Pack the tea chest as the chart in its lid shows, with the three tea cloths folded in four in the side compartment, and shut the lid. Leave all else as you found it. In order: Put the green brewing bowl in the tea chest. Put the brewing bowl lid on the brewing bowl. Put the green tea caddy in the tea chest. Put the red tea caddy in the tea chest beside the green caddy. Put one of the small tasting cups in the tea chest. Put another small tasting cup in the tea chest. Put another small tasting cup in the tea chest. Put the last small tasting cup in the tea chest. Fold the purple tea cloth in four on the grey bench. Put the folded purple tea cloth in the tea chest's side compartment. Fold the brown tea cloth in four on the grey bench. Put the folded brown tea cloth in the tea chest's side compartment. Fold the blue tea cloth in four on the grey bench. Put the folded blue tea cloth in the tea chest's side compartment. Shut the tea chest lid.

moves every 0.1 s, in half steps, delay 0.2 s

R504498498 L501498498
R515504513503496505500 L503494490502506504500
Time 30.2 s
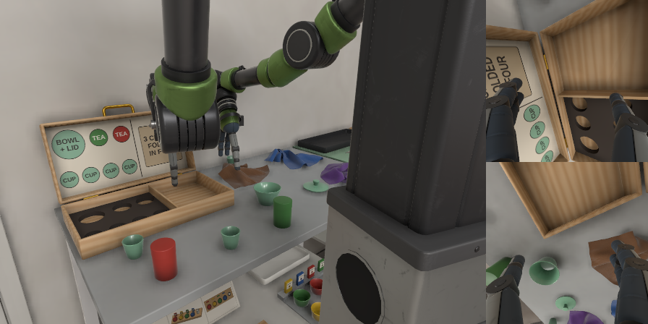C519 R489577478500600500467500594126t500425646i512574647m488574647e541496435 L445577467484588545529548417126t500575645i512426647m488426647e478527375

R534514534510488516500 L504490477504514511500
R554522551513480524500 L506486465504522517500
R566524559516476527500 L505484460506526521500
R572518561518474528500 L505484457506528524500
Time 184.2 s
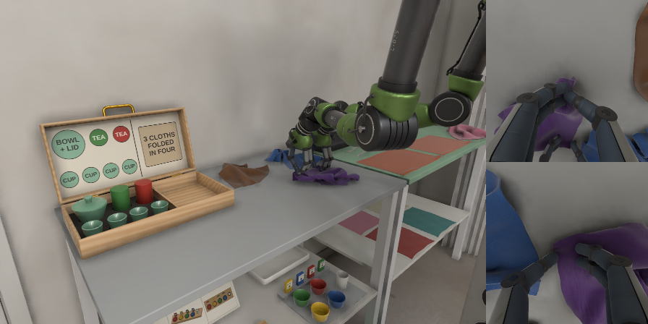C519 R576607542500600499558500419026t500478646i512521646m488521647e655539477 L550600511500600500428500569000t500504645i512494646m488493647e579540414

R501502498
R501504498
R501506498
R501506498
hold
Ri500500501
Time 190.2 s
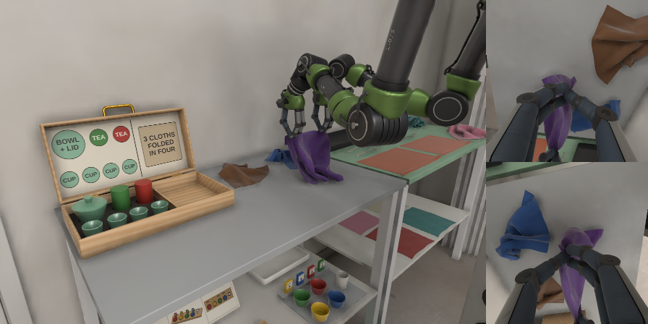C519 R574565536501600500555500417000t500494645i512508646m488506647e652539477 L542564511500600500431500572000t500504645i512494646m488493647e576538419

R491424492 L491424492
R492424490 L490424489
R492424490 L490424489
R494428491 L492428490
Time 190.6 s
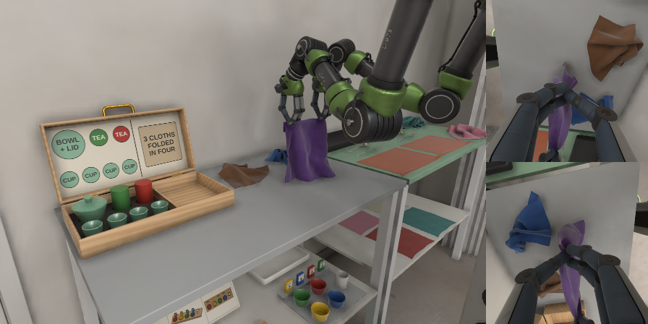C519 R572552535501600500555500417000t500494645i512508646m488506647e646537480 L540551509500600500431500572000t500504645i512494646m488493647e574537424

R495448492 L495446492
R499470494
hold
hold
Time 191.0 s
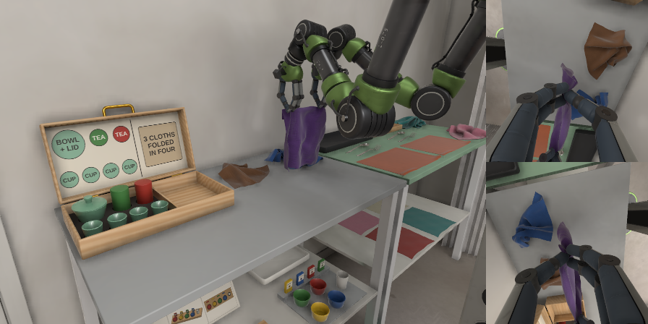C519 R571543534501600500555500417000t500494645i512508646m488506647e642535482 L539542508500600500431500572000t500504645i512494646m488493647e573536427

R501498498 L501498498
hold
hold
hold
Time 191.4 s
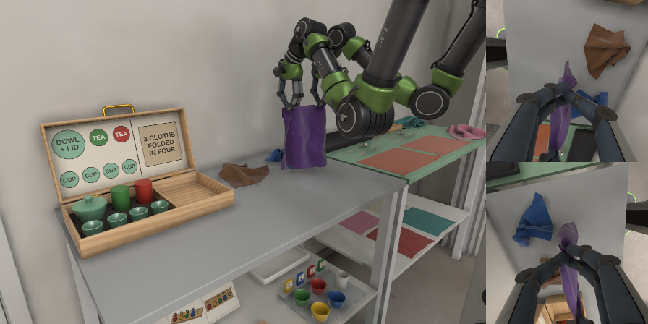C519 R571542534501600500555499417000t500494645i512508646m488506647e641535482 L539541508500600500431500572000t500504645i512494646m488493647e572536428

hold
hold
hold
hold
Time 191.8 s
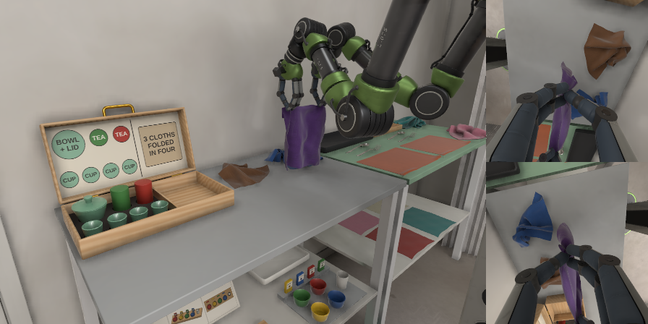C519 R571542534501600500555499417000t500494645i512508646m488506647e641535482 L539541508500600500431500572000t500504645i512494646m488493647e572535428

hold
hold
hold
hold
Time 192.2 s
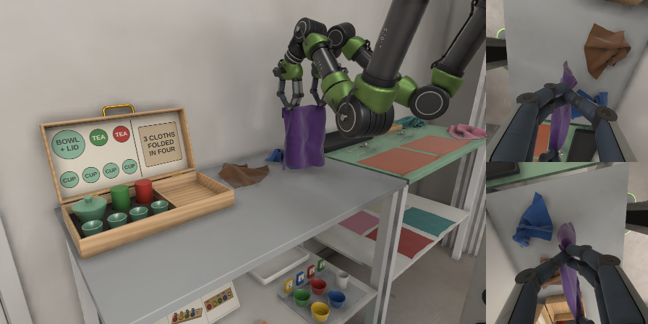C519 R571542534501600500555499417000t500494645i512508646m488506647e641535482 L539541508500600500431500572000t500504645i512494646m488493647e572535428

hold
hold
hold
hold
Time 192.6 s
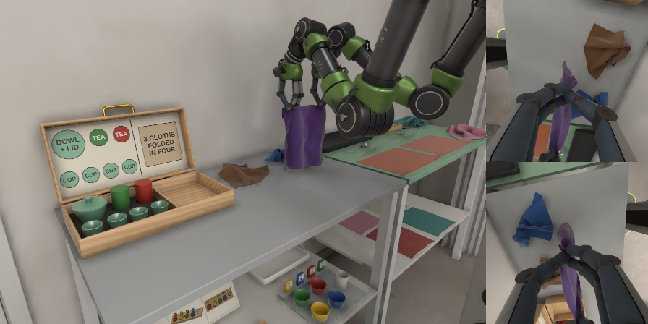C519 R571542534501600500555499417000t500494645i512508646m488506647e641535482 L539541508500600500431500572000t500504645i512494646m488493647e572535428

hold
hold
hold
hold
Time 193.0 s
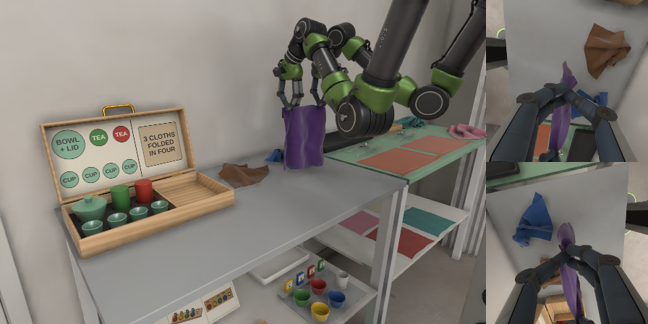C519 R571542534501600500555499417000t500494645i512508646m488506647e641535482 L539541508500600500431500572000t500504645i512494646m488493647e572535428

hold
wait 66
R503498499 L499498497
R503498502 L498500496
R507496504 L496500495
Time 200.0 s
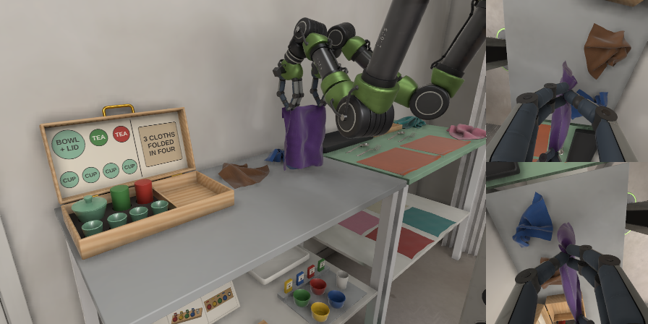C519 R571542534501600500555499417000t500494645i512508646m488506647e641535482 L539541508500600500431500572000t500504645i512494646m488493647e572535428

R507496504501500503500 L495500492
R507496504 L495500492
R508498503 L495500492
hold
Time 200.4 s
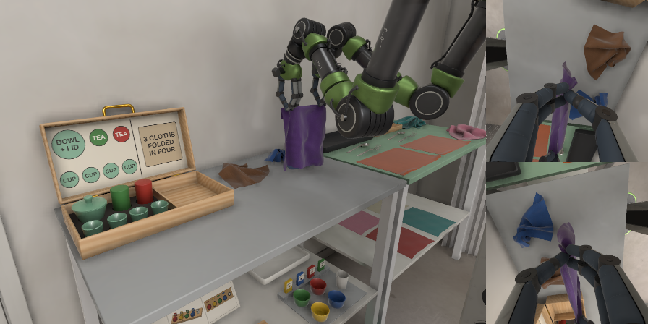C519 R572542535500600500555500417000t500494645i512508646m488506647e642535483 L538542508500600500431500572000t500504645i512494646m488493647e572536428

hold
hold
R503498502
hold
hold
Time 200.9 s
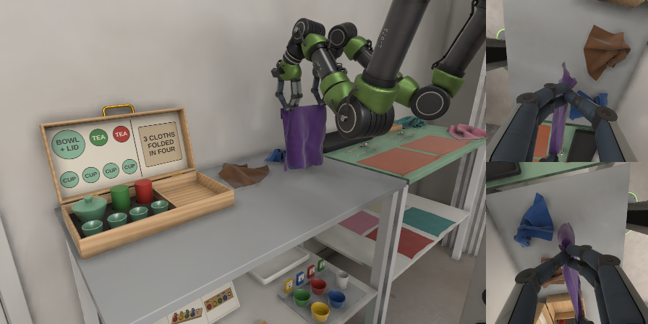C519 R572542535500600500556500417000t500494645i512508646m488506647e642535482 L537542507500600500431500572000t500504645i512494646m488493647e572536427

hold
hold
hold
hold
hold
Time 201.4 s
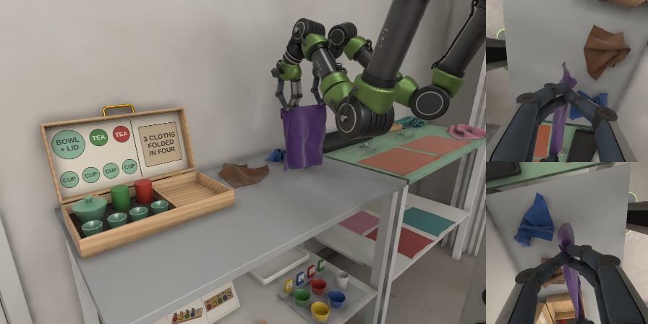C519 R572542535500600500556500417000t500494645i512508646m488506647e642535483 L537542507500600500431500573000t500504645i512494646m488493647e572536427

R493506512 L489506510
R481512526 L478512524499500502500
R474518538500502500500 L469518535
R472522541 L467520538
R476528535 L472528530
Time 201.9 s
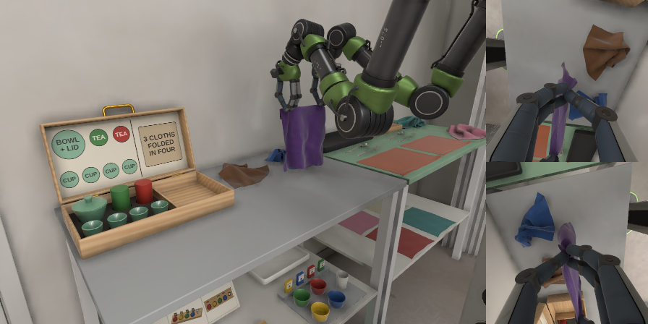C519 R571543537500600500556500417000t500494645i512508646m488506647e641534484 L536543510500600500431500573000t500504645i512494646m488493647e571535430

R487536520501502498500 L482536517
R502540501 L498542499
R514544485 L511544483
R523544474 L520544472
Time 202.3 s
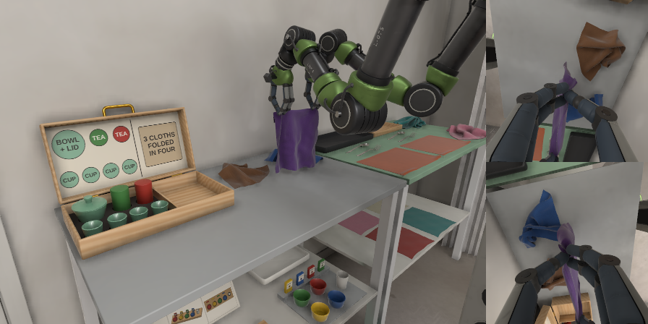C519 R567547542500600499555500416000t500494645i512508646m488506647e639534486 L532547515500600500431500573000t500504645i512494646m488493647e570534431

R528544470 L523542467
R529542469 L525542464
R530540467 L526540462
R531538465 L526538462
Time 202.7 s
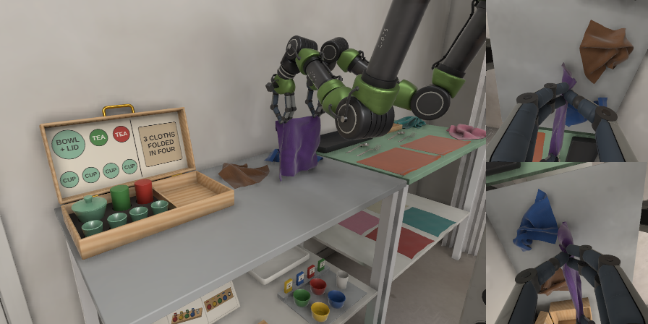C519 R569554539500600500555500416000t500494645i512508646m488506647e644536482 L534554512500600500431500573000t500504645i512494646m488493647e572536426

R532538463 L527538460
R532538463 L529538461
R532538463 L530538460
R532538463 L529538461
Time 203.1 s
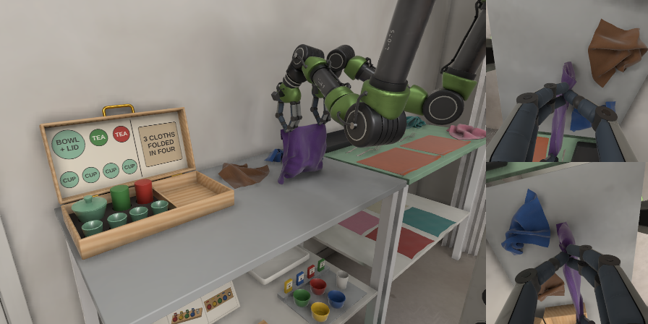C519 R574561533500600500555500416000t500494645i512508646m488506647e652539476 L539561506500600500431500573000t500504645i512494646m488493647e576539416

R532538463 L527536460
R531538465 L527538460
R532538463 L529538461
R532536463 L530536460
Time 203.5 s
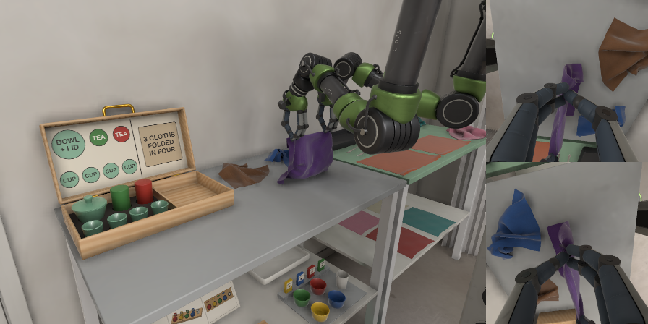C519 R578566528500600500555500416000t500494645i512508646m488506647e657540472 L543566501500600500431500573000t500504645i512494646m488493647e579540410

R533534462 L530534460
R534532460 L531530458
R535528458500500500500 L532528456
R535526458 L533526455
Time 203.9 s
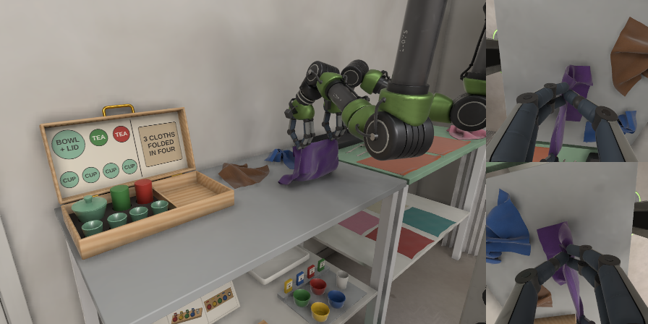C519 R582572523500600500555500416000t500494645i512508646m488506647e665541468 L547572495500600500431500573000t500504645i512494646m488493647e581541402

R536524457 L533524455
R538524458 L534524453
R538524458 L534524453
R536524457 L534524453
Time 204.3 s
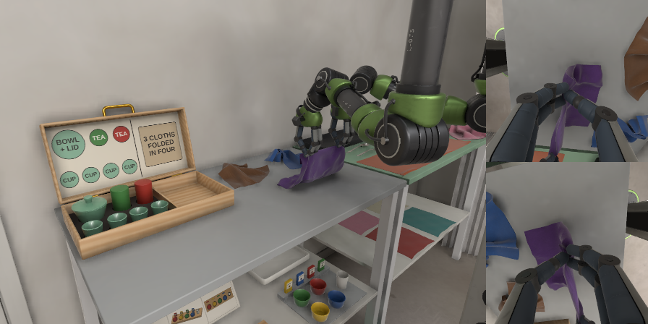C519 R587577516500600500555500416000t500495645i512508646m488506647e672541464 L553577488500600500431500573000t500504645i512494646m488493647e583541393

R536524457 L533524455
R536524457 L533524455
R539524456 L533524455
R538524458 L534522453
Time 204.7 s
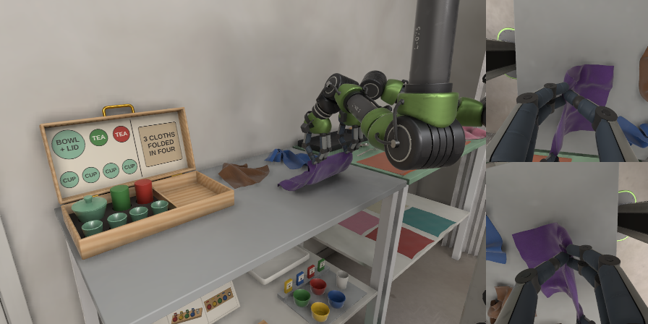C519 R593580509500600500555500416000t500495645i512508646m488506647e680540461 L558581481499600500431500573000t500504645i512494646m488493647e584540385

R538524458 L534524453
R536524457 L534524453
R535522458 L532522456
R526516469 L523516467
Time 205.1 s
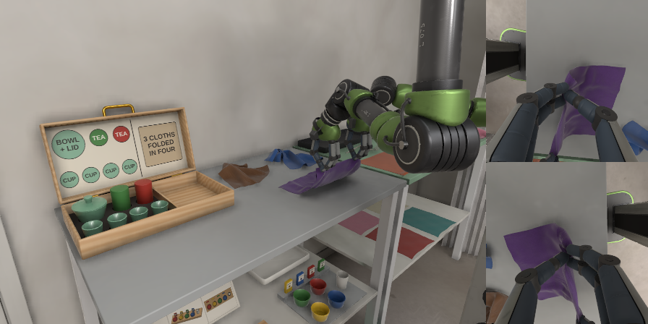C519 R598584503500600500555500416000t500495645i512508646m488506647e689539459 L563584475499600500431500573000t500504645i512494646m488493647e584539376

hold
R509504494
hold
hold
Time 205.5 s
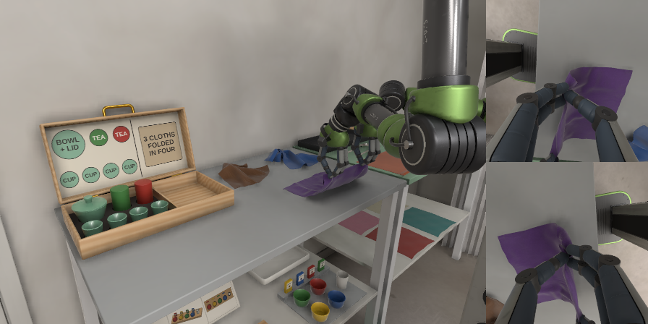C519 R602587497500600500555500416000t500495645i512508646m488506647e695537458 L568587469499600500431499573000t500504645i512494646m488493647e583537371

hold
R495500508 L492500505
R486498519 L484498514
R479498527 L479498522
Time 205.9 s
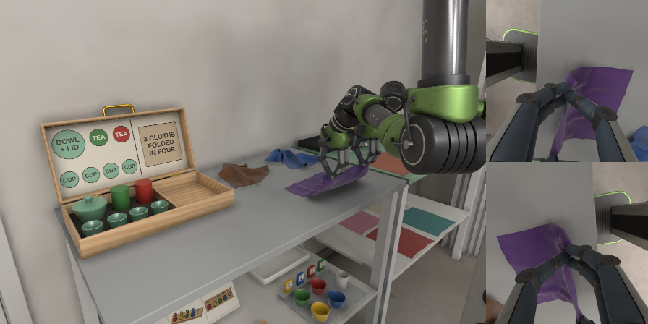C519 R603587497500600500555500416000t500495645i512508646m488506647e695537458 L568587469500600500431500573000t500504645i512494646m488493647e583537370

R475498532 L477498526498502499500
R474498534 L475498525
R475498532 L475498525
R475500532 L475500525500500500500
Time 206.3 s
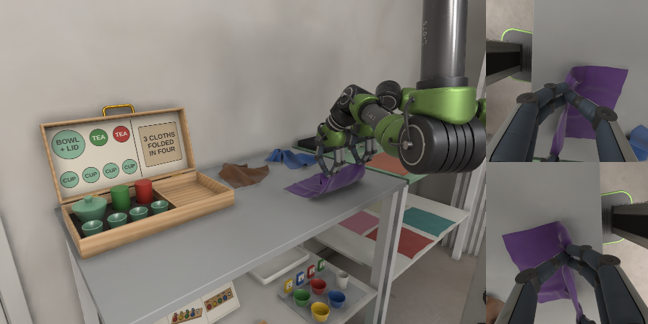C519 R600587500500600500555500416000t500495645i512508646m488506647e691538458 L565587472500600500431500573000t500504645i512494646m488493647e584538374

R477500530 L475502525
R475504532 L475504525
R475506532 L478506524
R475508532 L478508524
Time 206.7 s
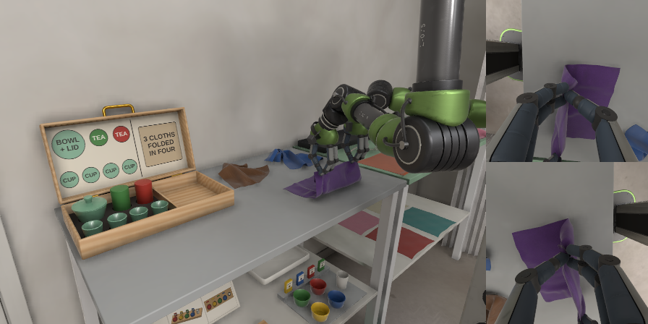C519 R595587506500600500555500416000t500495645i512508646m488506647e684540460 L561587477500600499432501573000t500504645i512494646m488493647e585539380

R477512530 L479510522
R477514530 L477512521
R478516528 L478514520
R476514527 L478516520
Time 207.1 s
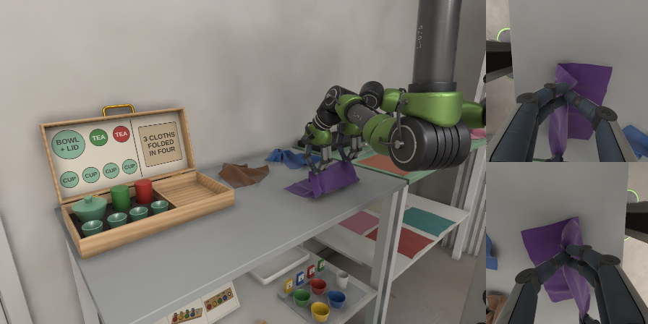C519 R591589510500600500555500416000t500495645i512508646m488506647e679540461 L558589481500600499432501573000t500504645i512494646m488493647e585540384

R478516528 L480516521
R478516528 L480516521
R478518528 L481518519
R478518528 L481520519
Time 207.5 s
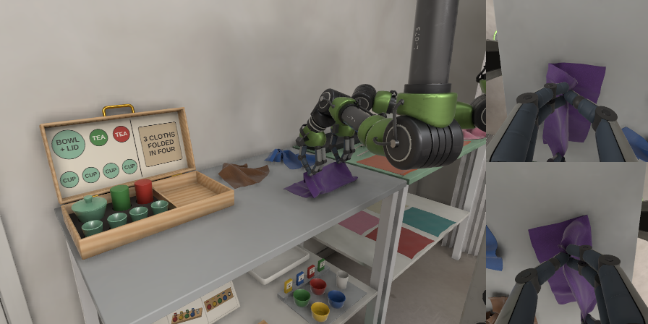C519 R586591516500600500555500416000t500495645i512508646m488506647e673541464 L554591485500600499432501573000t500504645i512494646m488493647e584541389

R479520527 L481520519
R480522525 L481522519
R480522525 L481522519
R480524525 L481524519
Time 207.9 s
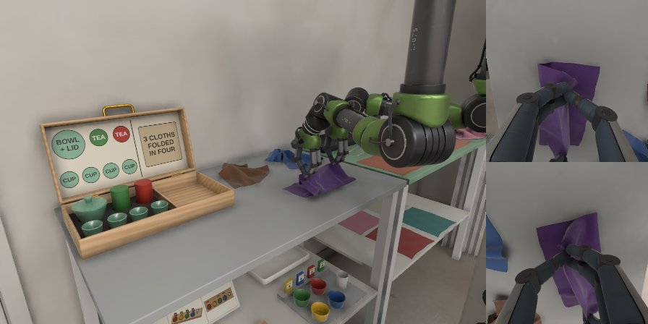C519 R583594519500600500555500416000t500495645i512508646m488506647e670541465 L552594488501600499432501573000t500504645i512494646m488493647e584541392

R481524526 L481524519
R481524526 L481524519
R482522524 L482524517
R487516518 L486518510
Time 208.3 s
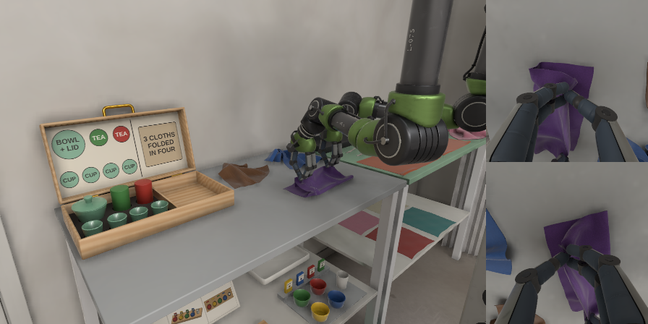C519 R580598523500600500555500416000t500495645i512508646m488506647e665541468 L549598492500600499432501573000t500504645i512494646m488493647e583541396

hold
hold
L499500497
hold
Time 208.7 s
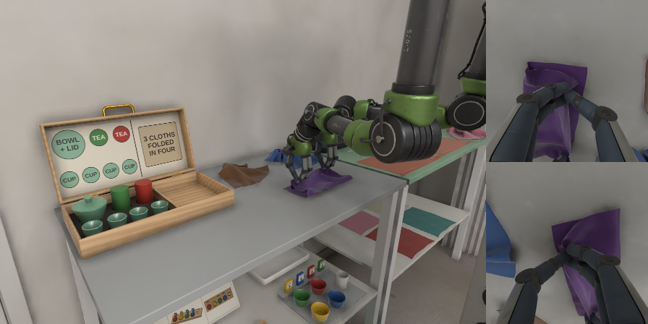C519 R577601527500600500555500416000t500495645i512508646m488506647e662541470 L546601494500600499432501573000t500504645i512494646m488493647e582541399

hold
hold
R503504499 L500504496
R505508496501498498500 L503508495
R506512494 L504512493
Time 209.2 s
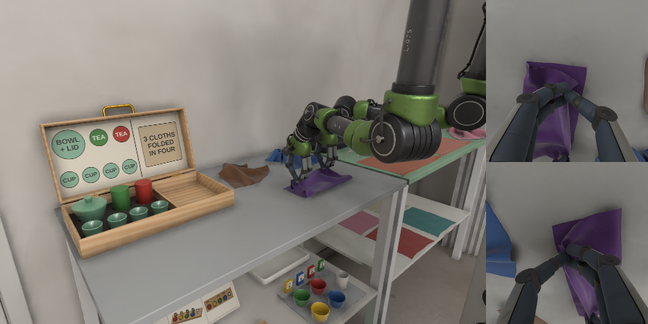C519 R577601527500600500555500416000t500495645i512508646m488506647e662541470 L546601494500600500432500573000t500504645i512494646m488493647e582541399

R507512493 L505512492
R507512493 L504512490
R507512493 L504512490500498500500
R506512494 L504514493
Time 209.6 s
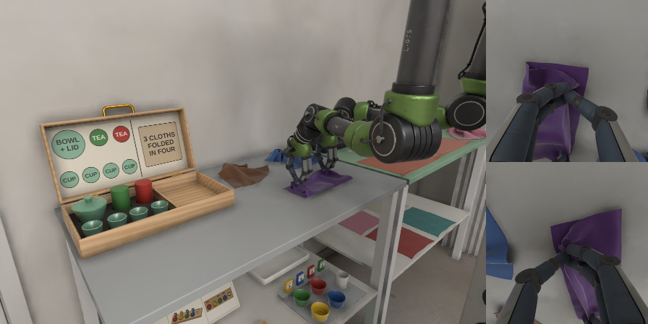C519 R577603526501600500555500417000t500495645i512508646m488506647e662541470 L547603494500600500432501573000t500504645i512494646m488493647e582541398

R506512494502500501500 L504512493
L503508495
hold
hold
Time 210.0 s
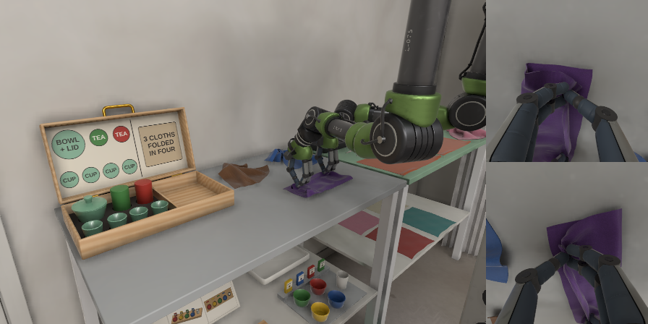C519 R578605525501600500556500417000t500495645i512508646m488506647e663541469 L547605493501600500431501572000t500504645i512494646m488493647e582541398

R503502499
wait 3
Rt500520489i500487494m500484492 Lt500481489i500515493m500515493
Rt500505496i500498498m500497497 Lt500497496i500502497m500502497
Rt500487499i500511500m500512499 Lt500514500i500487500m500488500
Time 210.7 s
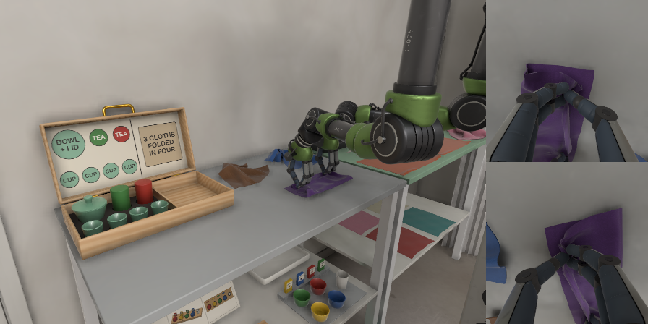C519 R578606525500600501556501417000t500495645i512508646m488506647e663541469 L547605493501600500431501572000t500504645i512494646m488493647e582541397

Rt500481500i500516501m500518500 Lt500517500i500483500m500483500
Rt500478501i500518501m500520500 Lt500523501i500481501m500482501
Rt500488501i500510501m500512501 L501500498t500513501i500489501m500490501
Ri500503500m500504500 Li500496500
hold
